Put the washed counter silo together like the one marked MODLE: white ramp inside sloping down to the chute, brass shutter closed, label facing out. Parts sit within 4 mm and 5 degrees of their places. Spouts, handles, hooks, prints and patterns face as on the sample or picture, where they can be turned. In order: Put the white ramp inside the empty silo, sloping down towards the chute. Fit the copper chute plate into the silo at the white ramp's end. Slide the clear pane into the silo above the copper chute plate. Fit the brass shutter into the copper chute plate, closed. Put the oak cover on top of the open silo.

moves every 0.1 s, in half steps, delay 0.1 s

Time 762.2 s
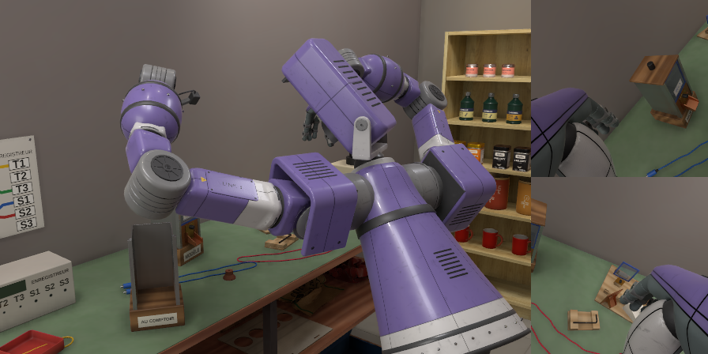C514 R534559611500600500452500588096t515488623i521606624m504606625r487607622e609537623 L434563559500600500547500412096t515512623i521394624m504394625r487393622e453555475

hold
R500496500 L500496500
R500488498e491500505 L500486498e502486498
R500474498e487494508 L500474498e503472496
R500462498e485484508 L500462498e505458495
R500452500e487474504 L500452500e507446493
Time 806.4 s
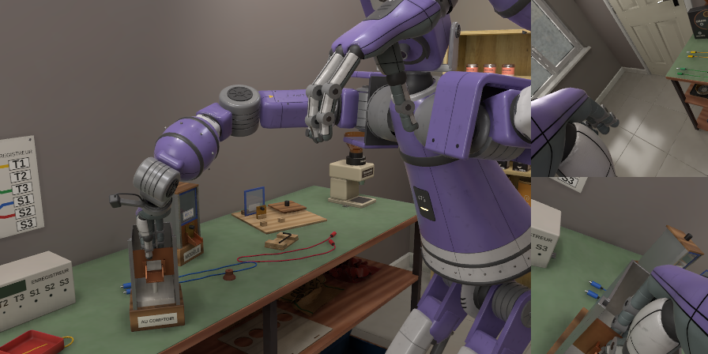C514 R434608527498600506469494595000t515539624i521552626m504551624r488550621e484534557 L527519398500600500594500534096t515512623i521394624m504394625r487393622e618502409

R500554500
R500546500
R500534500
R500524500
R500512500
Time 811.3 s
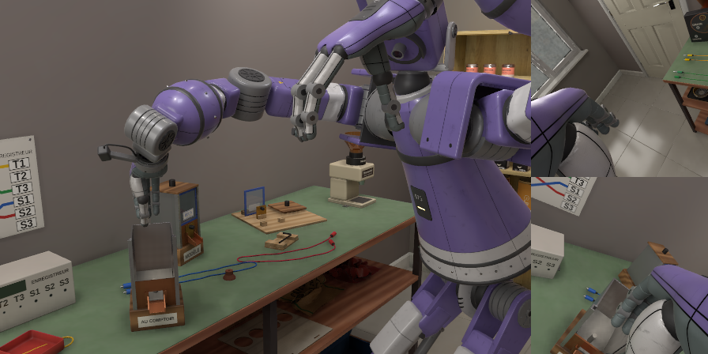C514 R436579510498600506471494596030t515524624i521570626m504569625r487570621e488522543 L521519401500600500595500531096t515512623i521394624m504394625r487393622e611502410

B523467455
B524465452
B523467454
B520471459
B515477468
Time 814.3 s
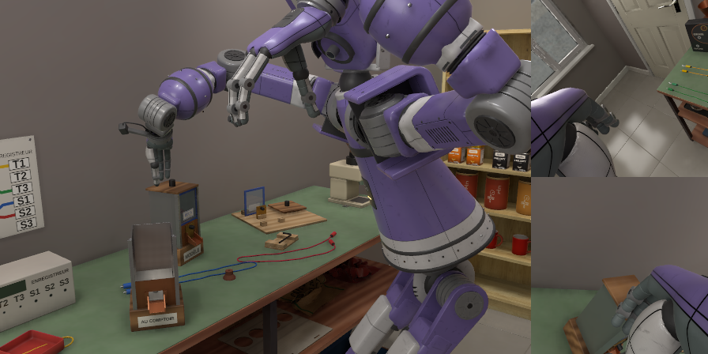C514 R428580596498600509482491598030t515524624i521570626m504569625r487570621e479512623 L506519432500600500588500547096t515512623i521394624m504394625r487393622e584517427

R547502605502490500500 L575498486500476500500
R546504603502488500500 L549502488500484498500
R543504605502488500500 L530500493500490498500e533494524
R545506609502488498500 L514498498500494500500e519490517
R547508607502490498500e589542584
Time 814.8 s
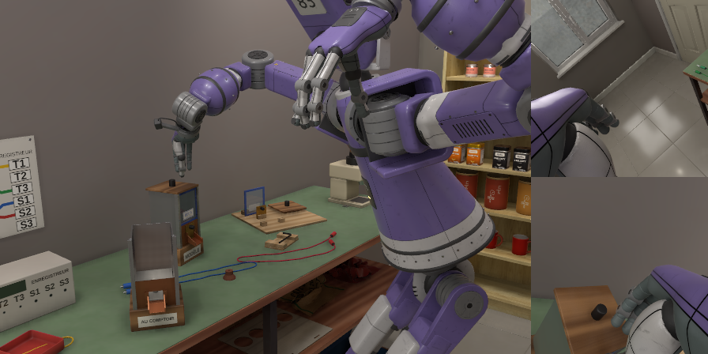C514 R440581624496600509472490595030t515524624i521570626m504569625r487570621e496513649 L523519429500600500577500563096t515512623i521394624m504394625r487393622e602516436

R547510605502490500500e600562582
R543514605504490501500e607570575
R545516607504488501500e612570559
R547518607504488501500
R545520605502490502500
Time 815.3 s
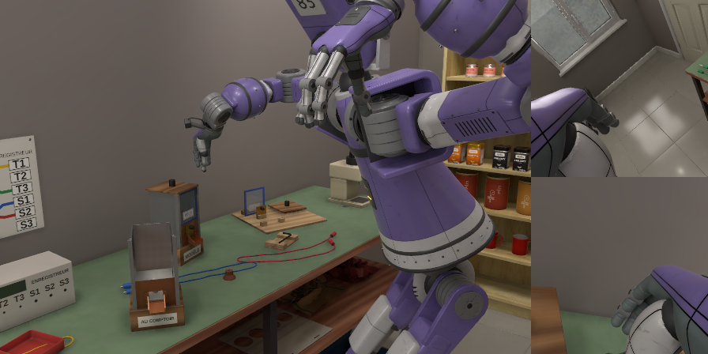C514 R451584651496599511462488592030t515524624i521570626m504569625r487570621e523528668 L523519429500600500577500564096t515512623i521394624m504394625r487393622e603515437

R543522605502490502500 L500500498
R545524605502490500500
R546526603504488501500
R545528605504488501500
R544528603502490502500
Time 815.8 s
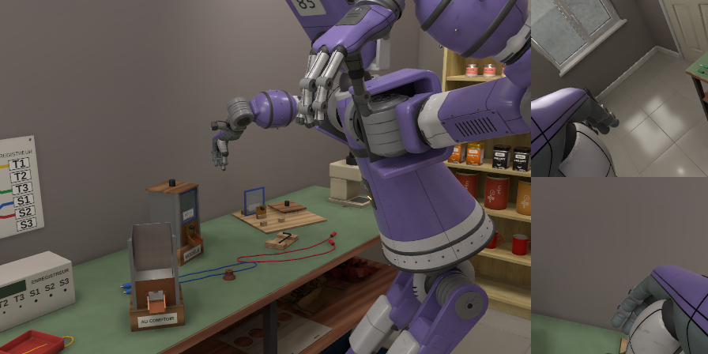C514 R463589678494599512453487587030t515524624i521570626m504569625r487570621e551543672 L523519429500600500577500564096t515512623i521394624m504394625r487393622e603515437

R544528601502490502500e571530486
R544528601502488502500e560530484
R545528605504488501500
R544526603504490501500
R544528603502490502500
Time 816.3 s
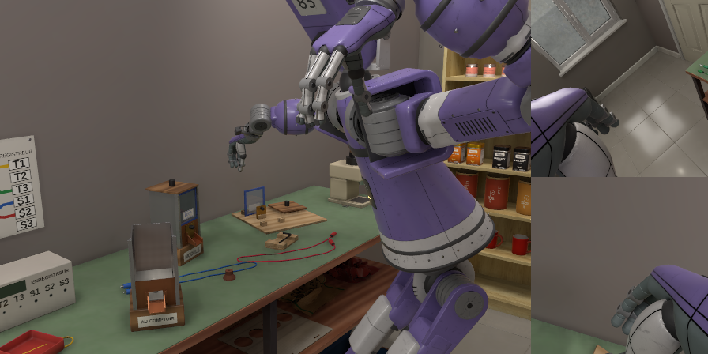C514 R474597704491599513445485582030t515524624i521570626m504569625r487570621e568550669 L523519429500600500577500564096t515512623i521394624m504394625r487393622e603515437

R542532598502490502500e515506494
R539538592502490502500
R532548574502492500500
R522560550502494500500
R512560528
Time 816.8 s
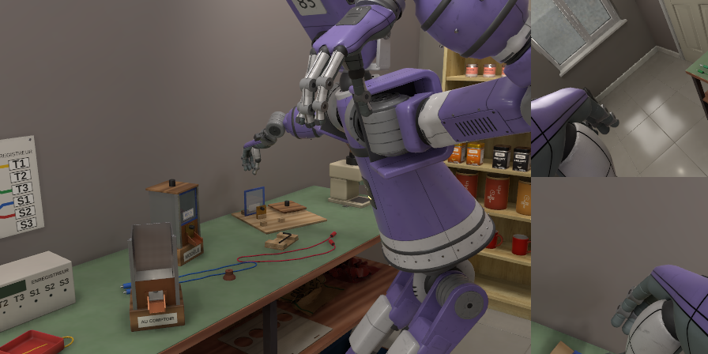C514 R485606728489599513438484577030t515524624i521570626m504569625r487570621e571550668 L523519429500600500577500564096t515512623i521394624m504394625r487393622e603515437

R504548511
R500530502e492516499
Re498510498
R500504500
hold
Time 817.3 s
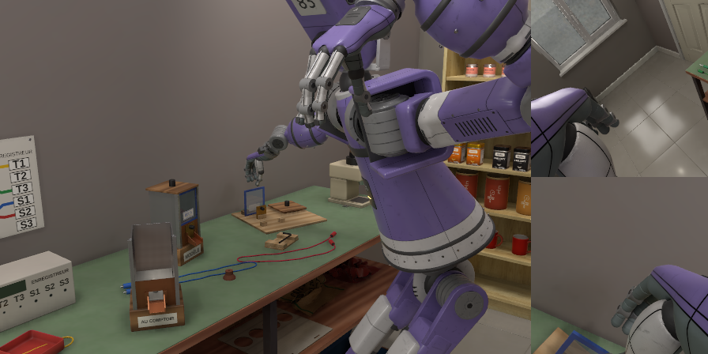C514 R487617732489599513437483576030t515524624i521570626m504569625r487570621e568552669 L523519429500600500577500564096t515512623i521394624m504394625r487393622e603515437

hold
R498514500t500503501i500494500m500495500r500495500
R498528502502500500500
R497536504t500504500i500494500m500495500r500495500
R500536502t500506500i500494500m500495500r500495500
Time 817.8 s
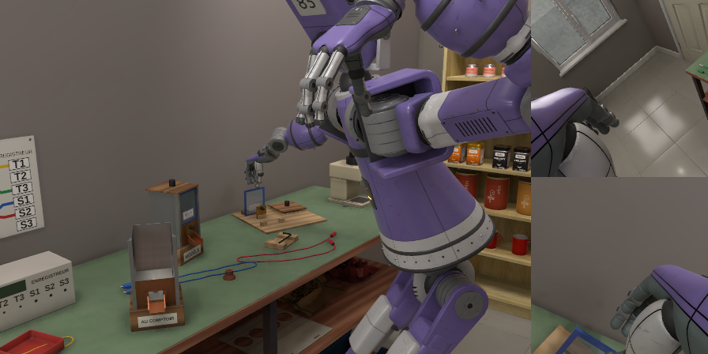C514 R486619732489598514437482576024t515526625i521565626m504566626r487566621e567552669 L523519428500600500577500564096t515512623i521394624m504394625r487393622e603515437

R500530500t500506500i500494500m500495500r500495500
R500520500i500494500m500495500r500495500
R500510500t500506500i500493500m500495500r500495500
Rt500506500i500493500m500495500r500495500
Rt499506500i500494500m500494500r500495500
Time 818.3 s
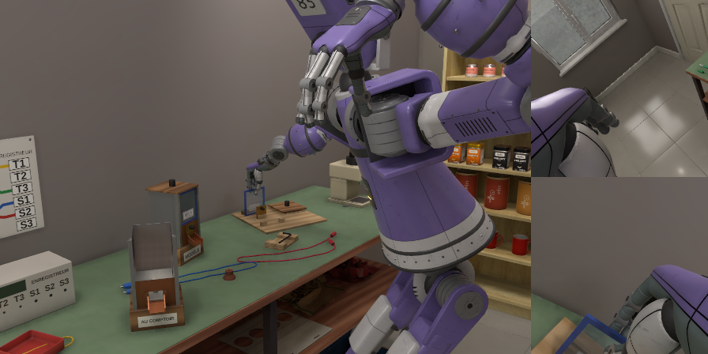C514 R486626733489598514437482576009t516534625i521557626m504558626r487559622e564554669 L523519429500600500577500564096t515512623i521394624m504394625r487393622e603515437

Rt499506499i500496499m500494499r500495500
Rt500506498i500494498m500499499r500493500
Rt502517493i499489496m500497498r500493500
Rt504529487i498486494m500495497r501496498
Rt504532484i498485492m500494496r501495498
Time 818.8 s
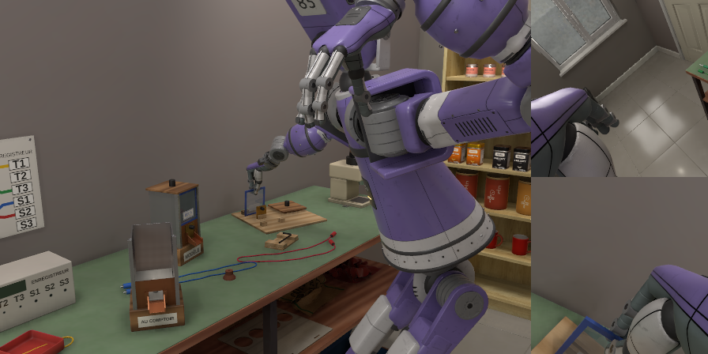C514 R486626733489598514437482576000t515536625i521550625m504553625r487551622e564554669 L523519428500600500577500564096t515512623i521394624m504394625r487393622e603515437

Rt504532485i499483492m500494497
Ri501481492r500498499
R500494500t503530486i497480491r501497499
R500488500
R500480500
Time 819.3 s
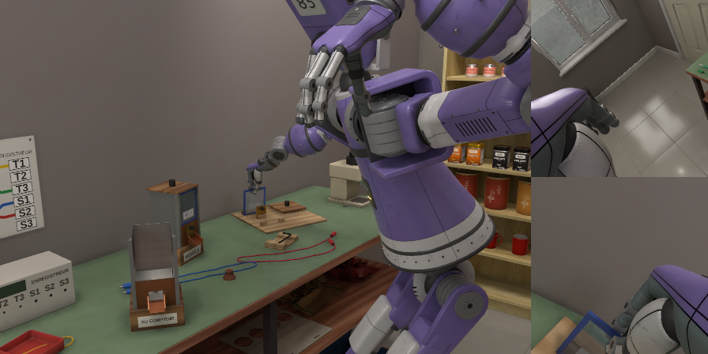C514 R486626733489598514437482576000t516539624i521552626m504551624r488550622e564554669 L523519429500600500577500564096t515512623i521394624m504394625r487393622e603515437

R500472500
R500466500e510494500
R500466500
R500478500
R500492500
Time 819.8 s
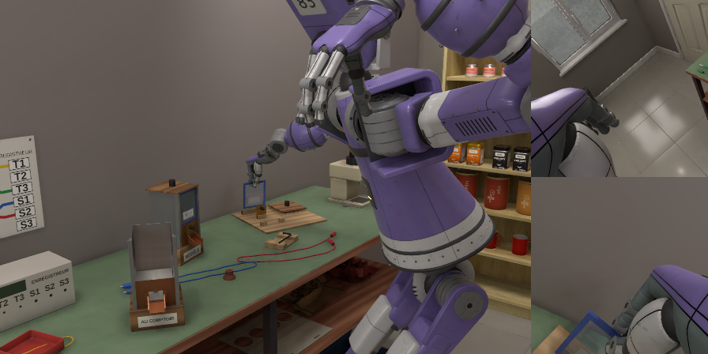C514 R486619733489598514437482576000t516539624i521552626m504551624r488550622e567552669 L523519429500600500577500564096t515512623i521394624m504394625r487393622e603515437

hold
hold
R495492479500490500500
R491484456500482500500
R485474431500472500500
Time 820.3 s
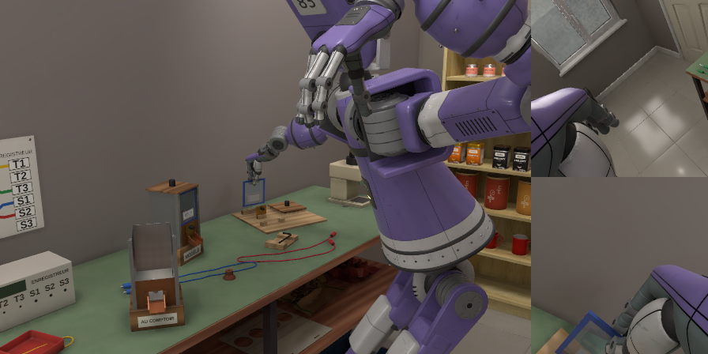C514 R486617730488598513434482573000t516539624i521552626m504551624r488550622e568551669 L523519429500600500577500564096t515512623i521394624m504394625r487393622e603515437

R482468414500466498500e536490492
R478464401500460498500
R478464399500458500500
R477462397500458500500
R479462397500458498500e516478499
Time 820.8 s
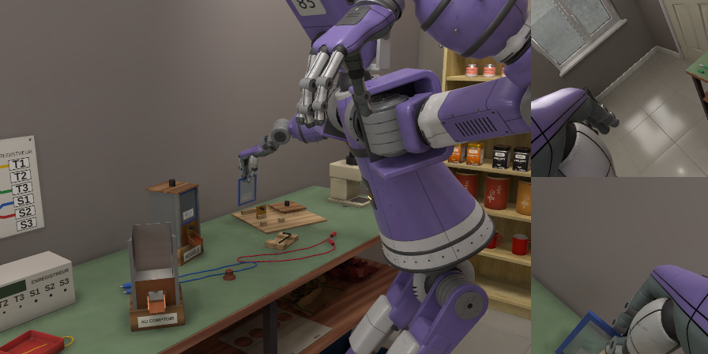C514 R480608707485598510414482548000t516539624i521552626m504551624r488550622e576547667 L523519429500600500577500564096t515512623i521394624m504394625r487393622e603515437

R477462395500458498500e512484500
R477464397500458500500e504482499
R477462397500458500500e500480502
R477464397500458498500t502529486r500497498e491486505
R477462397500458498500
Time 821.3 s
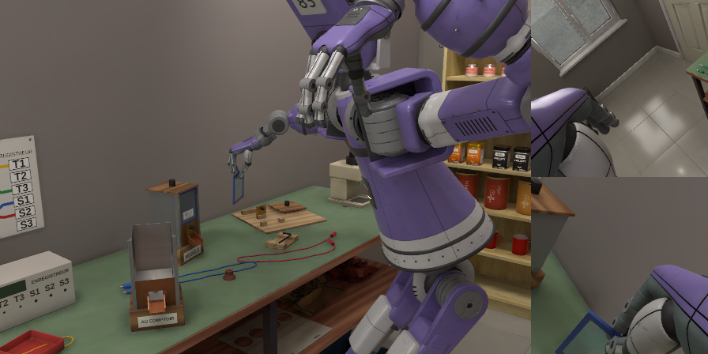C514 R474598680483598506402482513000t516539624i521552626m504551624r488550622e579542666 L523519429500600500577500564096t515512623i521394624m504394625r487393622e603515437

R476462399498458500500
R478464399498458498500e474494510
R477462397500458498500
R476464399500460500500
R477466397500460500500
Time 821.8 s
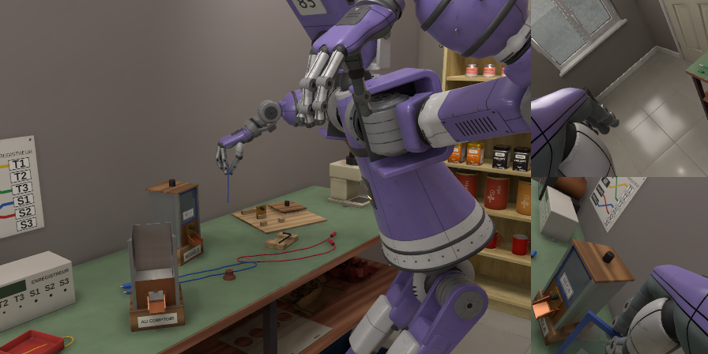C514 R468589654483599500404484477000t516539624i521552626m504551624r488549621e574540669 L523519429500600500577500564096t515512623i521394624m504394625r487393622e603515437

R477468395500458500500e443498513
R477470397500458498500
R475470396500458500500
R475470396500460500500
R477476397500460500500
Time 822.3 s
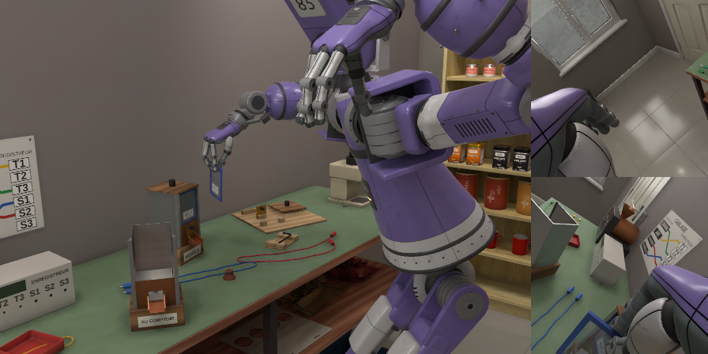C514 R462580626485599495419485443000t516539624i521552626m504551624r488549621e558538672 L523519429500600500577500564096t515512623i521394624m504394625r487393622e602515437

R477476395500460500500
R477478395500460500500
R475480392502458502500
R475482394502460502500e396478479
R475482394500460502500e394472468
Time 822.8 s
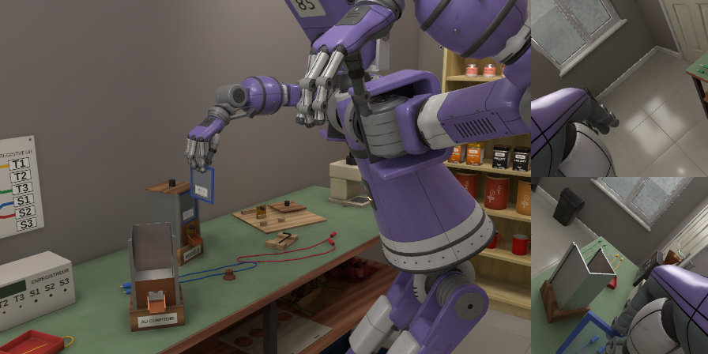C514 R456575599487599491445485418000t516539624i521552626m504551624r488549621e534534671 L523519429500600500577500564096t515512623i521394624m504394625r487393622e602515437

R475480394500458500500
R477484397500460500500
R475480392500460502500
R475482392502460502500t501529486
R475482394502460502500e406488421
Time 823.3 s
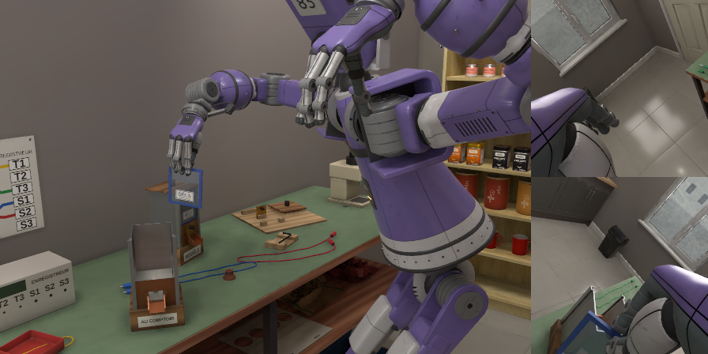C514 R449570571490599488479486403000t516539624i521552626m504551624r488549621e506528660 L523519429500600500577500564096t515512623i521394624m504394625r487393622e603515437

R477482395500460502500e413486413
R475480392500458502500
R475482392500460500500 L500500500
R475488392502460500500
R476488399502462502500e444502385
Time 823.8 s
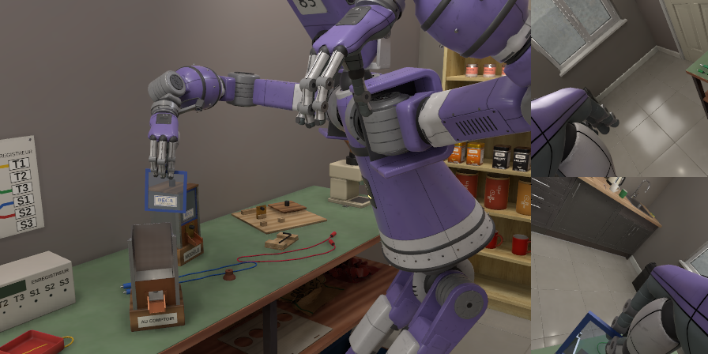C514 R443565543495599486515487402000t515539624i521552626m504551624r488550621e483526636 L523519429500600500577500564096t515512623i521394624m504394625r487393622e603515437

R483508420500470502500e461504404
R489530445500480502500
R492538472500490502500
R496536489500496500500
R498518498
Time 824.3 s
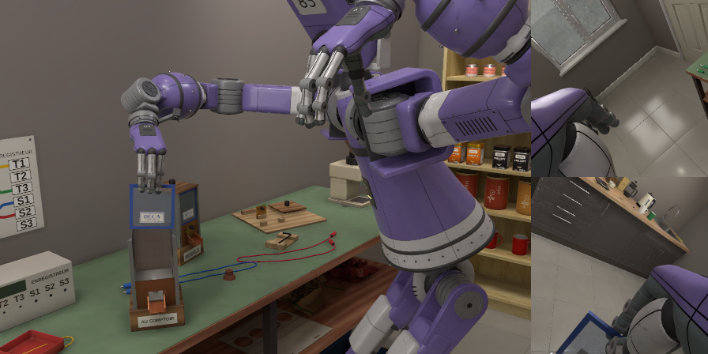C514 R440570528497599486535487407000t515539624i521552626m504551624r488550621e474529614 L523519429500600500577500564096t515512623i521394624m504394625r487393622e603515437

hold
hold
R500500502
hold
R495502503
R493502503502500498500
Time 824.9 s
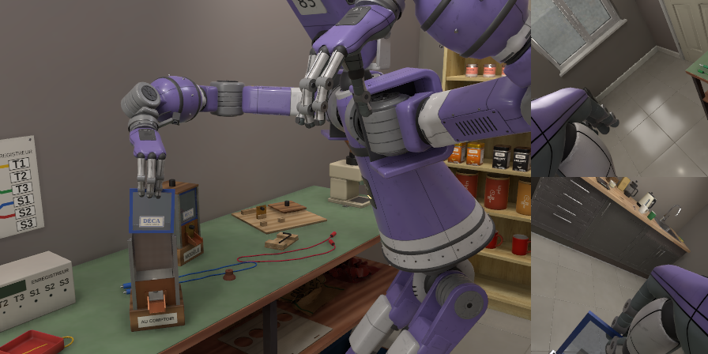C514 R440572528497599485535487407000t515539624i521552626m504551624r488550621e473530614 L523519429500600500577500564096t515512623i521394624m504394625r487393622e603515437

R496506501
R498508500
R500512502
R500510502
R502508500
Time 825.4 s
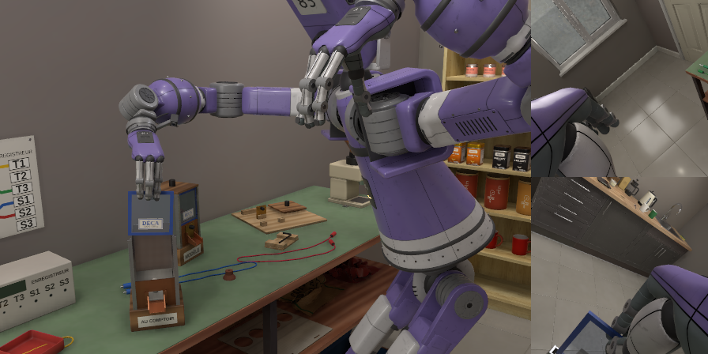C514 R439573528498599486535488407000t515539624i521552626m504551624r488550621e473531613 L523519429500600500577500564096t515512623i521394624m504394625r487393622e603515437

R506506501
R506504501
R502504500500500498500t501528487i498479490r500498499
R498508500
R496510499501500496500
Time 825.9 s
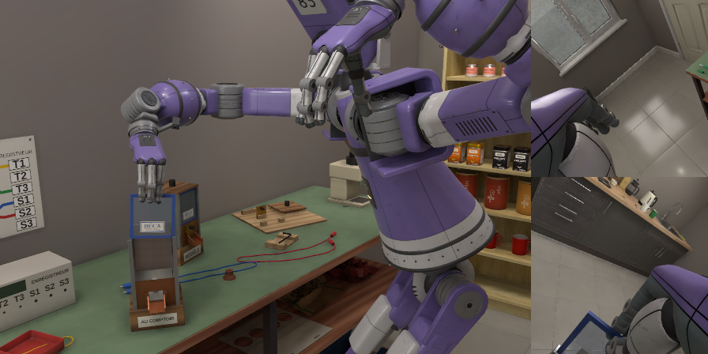C514 R439575528498599487535488407000t515539624i521552626m504551624r487550621e473532614 L523519429500600500577500564096t515512623i521394624m504394625r487393622e603515437

R498508500
R498504500
hold
R500500500
hold
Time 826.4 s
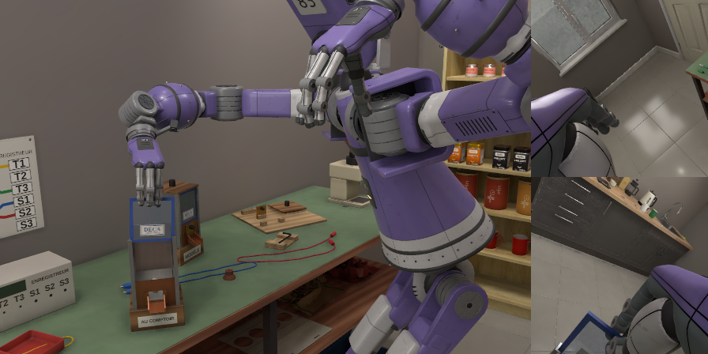C514 R439577528500599487535488407000t515539624i521552626m504551624r487550621e473533613 L523519429500600500577500564096t515512623i521394624m504394625r487393622e603515437

R498508498502500498500
R494520497503502494500
R492536497503502492500
R494546497503502492500e496518485
R496552497e498520489
R498554500e499526492
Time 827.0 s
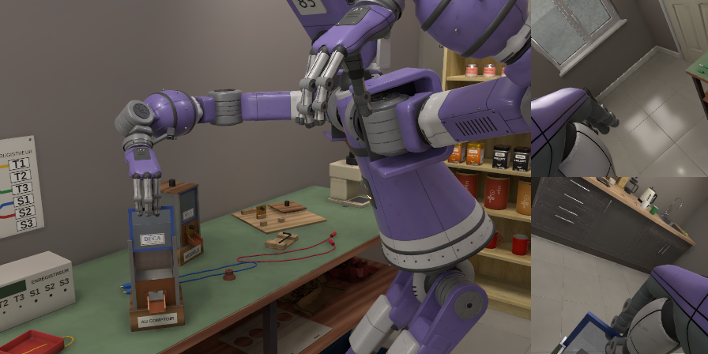C514 R438583528504599489533488406000t515539624i521551626m504551624r487550621e472536610 L523519429500600500577500564096t515512623i521394624m504394625r487393622e603515437

R500552500e501528494
R500550500e501526494
R500542500e501522496
R500528500e500514498
R500520500
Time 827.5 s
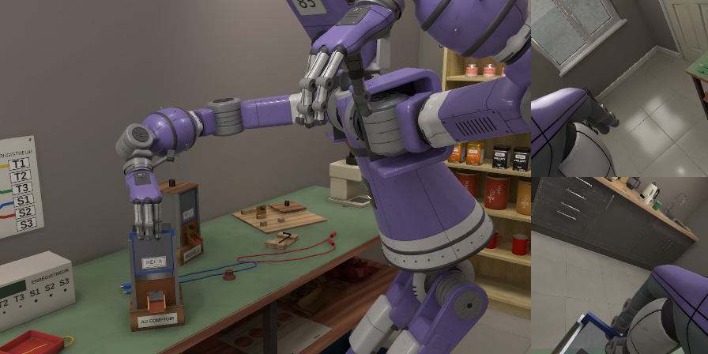C514 R438596527505599489533488406000t515539624i522551626m504551624r487550621e473543609 L523519429500600500577500564096t515512623i521394624m504394625r487393622e603515437

R500512500
R500506500
R500502500
hold
hold
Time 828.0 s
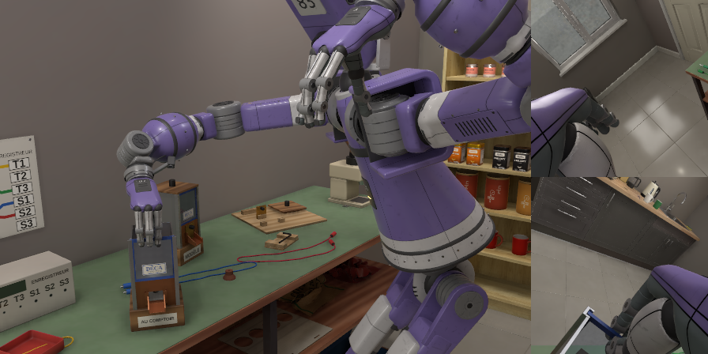C514 R438599527504599489533488406000t515539624i522551626m504551624r487550621e473544608 L523519429500600500577500564096t515512623i521394624m504394625r487393622e603515437

Rt500515495i499489496m501497499r500498499
Rt500499500i500499500m500499500r500499500
Ri500501500m500501500r500501500
Rt500499500i500502500m499502500r500502500
Rt500499500i500506501m500503500r500503500
Rt500499499i500504500m500503500r500504500
Rt499493499i500513499m500509500r501507499
